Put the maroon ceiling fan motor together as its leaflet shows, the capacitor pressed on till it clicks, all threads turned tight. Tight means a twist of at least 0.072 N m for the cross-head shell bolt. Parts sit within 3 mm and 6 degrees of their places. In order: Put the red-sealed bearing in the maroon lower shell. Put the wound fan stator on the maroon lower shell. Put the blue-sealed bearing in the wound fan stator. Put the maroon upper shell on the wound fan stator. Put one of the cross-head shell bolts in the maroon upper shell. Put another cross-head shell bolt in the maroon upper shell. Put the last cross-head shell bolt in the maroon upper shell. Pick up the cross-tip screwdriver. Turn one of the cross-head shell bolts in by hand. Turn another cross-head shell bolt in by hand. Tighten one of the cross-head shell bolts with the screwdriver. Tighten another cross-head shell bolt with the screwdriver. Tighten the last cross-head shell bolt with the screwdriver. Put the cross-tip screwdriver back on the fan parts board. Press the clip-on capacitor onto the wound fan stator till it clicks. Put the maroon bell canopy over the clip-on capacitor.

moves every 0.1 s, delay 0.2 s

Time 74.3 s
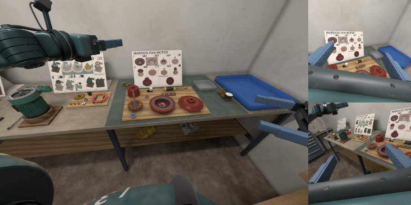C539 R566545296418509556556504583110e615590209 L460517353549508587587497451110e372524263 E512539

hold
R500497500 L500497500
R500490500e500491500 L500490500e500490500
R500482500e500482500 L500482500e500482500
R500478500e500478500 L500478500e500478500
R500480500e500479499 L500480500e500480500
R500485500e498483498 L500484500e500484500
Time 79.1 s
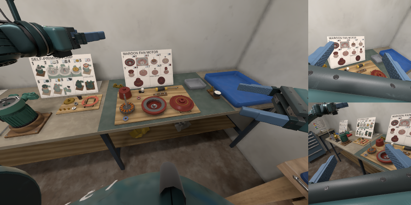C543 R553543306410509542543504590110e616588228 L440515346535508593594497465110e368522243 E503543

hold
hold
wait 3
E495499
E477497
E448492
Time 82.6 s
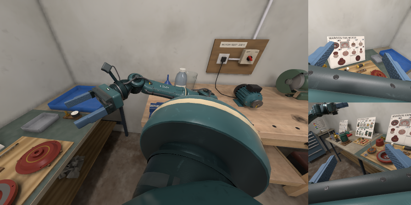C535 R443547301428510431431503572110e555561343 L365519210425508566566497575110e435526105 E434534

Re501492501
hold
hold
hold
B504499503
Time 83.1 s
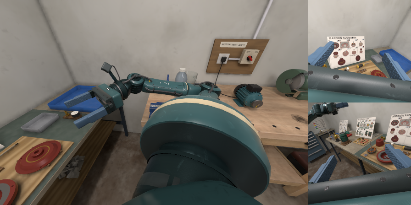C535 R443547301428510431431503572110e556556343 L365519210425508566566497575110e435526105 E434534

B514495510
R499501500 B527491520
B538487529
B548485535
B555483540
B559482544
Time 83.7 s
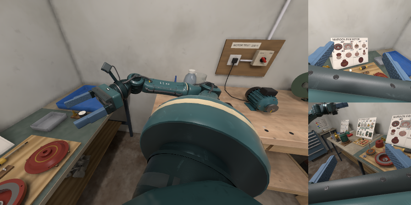C535 R443547301428509431431503572110e552557346 L365519210425508566566497575110e435526106 E434534

B560481545
B558482543
B553484540
B546486534
B536488527
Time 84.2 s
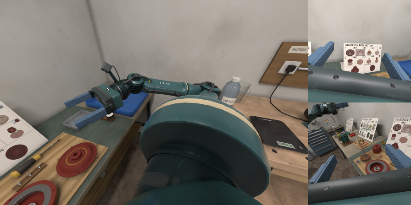C535 R443547301428509431431504572110e552556346 L365519210425508566566497575110e435526106 E434535

B525491519
B512496510
R501499499500500500500
hold
hold
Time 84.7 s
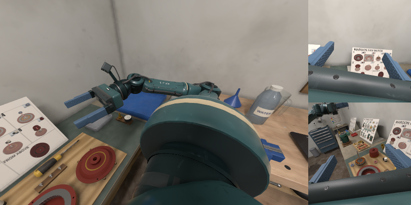C535 R443547301428509431431504572110e556556343 L365519210425508566566497575110e436526105 E434535

hold
hold
hold
hold
hold
E509501
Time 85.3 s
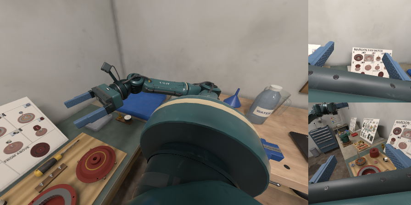C535 R443547301428510431431504572110e556556343 L365519210425508566566497575110e435526105 E434534

E530504
E562509
E595515
E622519
E639522
E645523
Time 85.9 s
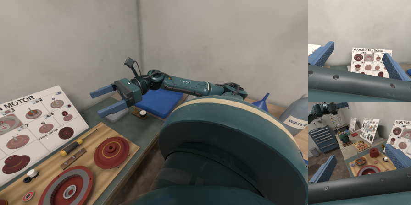C537 R467546315412510453454504589110e587555324 L367518248447508584584497554110e405525128 E450537

E638522
E620519
E591514
E556508
hold
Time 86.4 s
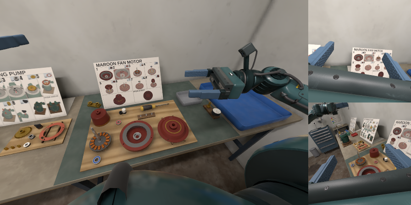C544 R537543315403510524524504597110e632552241 L418515332516508598599497484110e367522217 E492544

hold
hold
hold
hold
hold
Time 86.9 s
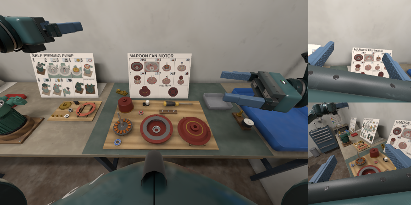C545 R549542309408510537538504593110e633552223 L434514343530508595595497470110e367522236 E500545

hold
L499499500500500499500
L497498501501500498500
L494497503503500495500e499505498
L491495504504500492500e498509497
L489493504505501490500e498513497
L487495505506502488500e498517497
L488497505506503486500e498520498
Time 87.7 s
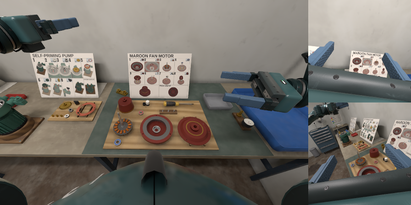C545 R549542309408510537538504593110e633552223 L430512344531499595594488469110e366526235 E500545

L491499504506505485500e498525500
L495503504505508486500e499527502
L502509504503511486500e500528505
L509516504501513487500e501529507
L518521504499515489500e503529512
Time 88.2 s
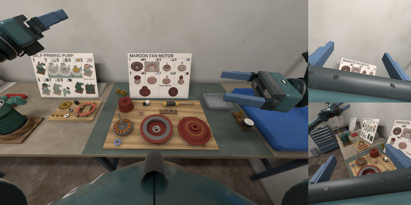C545 R549542309408510537538504593110e633552223 L426513347540482590584467457110e365539235 E500545

L526528504496518491500
L534533503493519493500
L541538501491520496500e508523521
L546541499489521499500e510524523
L549547498485520502500e512518527
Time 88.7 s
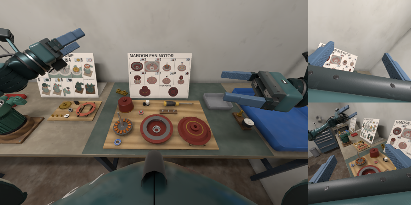C545 R549542309408510537538504593110e633552223 L442528348564481575559451436110e368553244 E500545

L548547496484518505500e511513526
L544545493485516507500e511509524
L539544493486514509500e511506523
L534541493487512510500e510503522
L527536494489509510500e509502519
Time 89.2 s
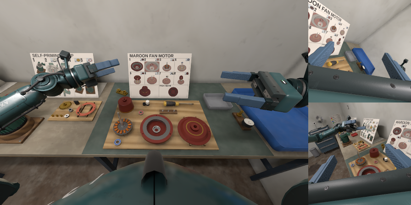C545 R549542309408510537538504593110e633552223 L467554345586506552543437435110e375561258 E500545

L521530495491506509500e508500516
L515523495493504507500e506498512
L509515497495503505500e504499508
L504508498497502503500e503500505
hold
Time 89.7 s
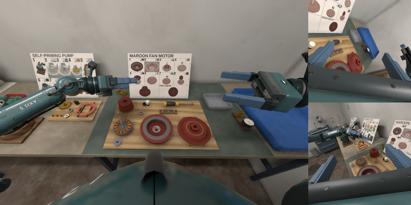C545 R549542309408510537538504593110e633552223 L478568343589526539545434440110e379561266 E500545

L500500500
hold
hold
L503503504498502507460
L505506509495505514460
L505508511494505516460
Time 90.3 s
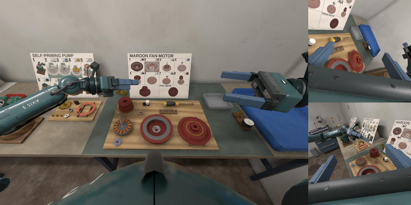C545 R549542309408510537538504593110e633552223 L479570343588531537548435441106e380560268 E500545

L504510510495503517460
L503512509496501518464
L502514508496499518500
L501516508496497517500
L500518508497495517500
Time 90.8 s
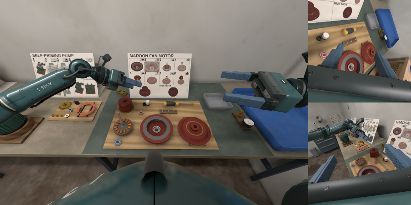C545 R549542309408510537538504593110e633552223 L480576348574560528564447444061e387553280 E500545

L500520508498493517500
L499520507499492517500
L498521506500491516500
L498523506501490515500
L498524505502489514500
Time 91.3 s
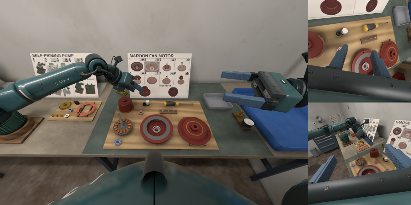C545 R549542309408510537538504593110e633552223 L480586352548581534584469455052e394548289 E500545

L498524505503488513500
L497525504504488513500
L497526503505488512500
L498531503504489509500
L498534502503492506500
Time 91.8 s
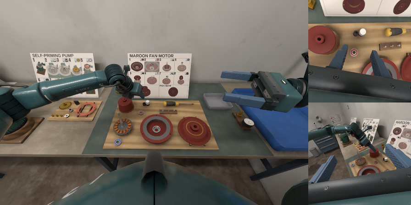C545 R549542309408510537538504593110e633552223 L479600355518587547596494474052e402550294 E500545

L499522501502496503500
L499508500
hold
hold
L502513499e502503500
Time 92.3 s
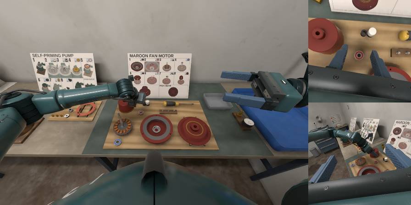C545 R549542309408510537538504593110e633552223 L478609356509586551598500481052e405554295 E500545

L504527498500501500500e505509500
L506533498
L505531499500501500500
L503526499
L501520499
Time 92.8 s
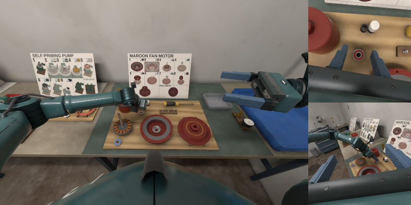C545 R549542309408510537538504593110e633552223 L480622355510586550598500480052e408560295 E500545

L500511500
L500505500
L500501500
hold
L500500500500500500468
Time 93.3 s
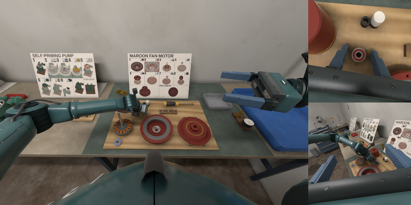C545 R549542309408510537538504593110e633552223 L481628355510586550598500480052e409563294 E500545

hold
hold
hold
hold
L500499500
hold
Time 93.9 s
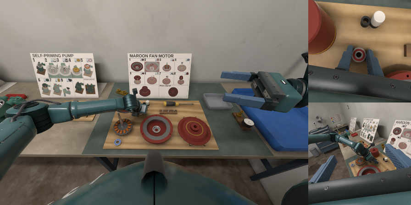C545 R549542309408510537538504593110e633552223 L480628355510586550598500480031e409563294 E500545

hold
hold
L499486500
L501471498500501500500
L510466487500505500500
L520470476499509500500e498485504
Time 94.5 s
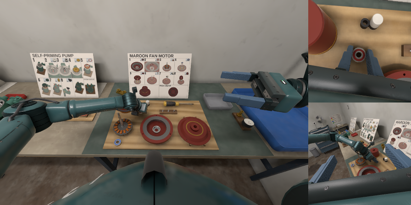C545 R549542309408510537538504593110e633552223 L481622354511586550598500479030e408560295 E500545

L525477469499511501500e502488505
L528484465499512501500e506494505
L530494463499513501500e509499505
L530502463498513501500
L529510463498513500500
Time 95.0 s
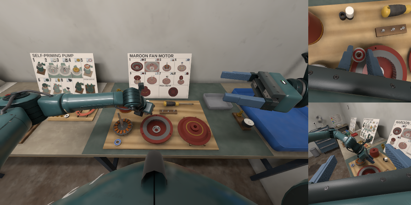C545 R549542309408509537538504593110e633552223 L494610338520587546592501460030e410556297 E500545

L526517466498512500500
L517522479499507500500
L506524493
L500516500
hold
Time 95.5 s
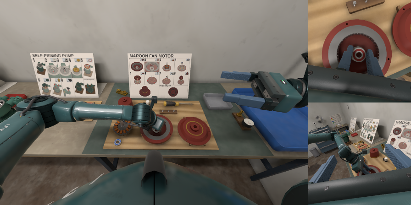C545 R549542309408510537538504593110e633552223 L505620324526588540584500446030e415562298 E500545

hold
hold
L500502500
L501504500
L501507500
L500507500
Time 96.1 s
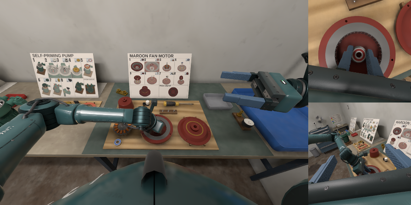C545 R549542309408510537538504593110e633552223 L504622324526588540584500446030e416563297 E500545

L500506500
L500505500
hold
hold
L500502500500500500514
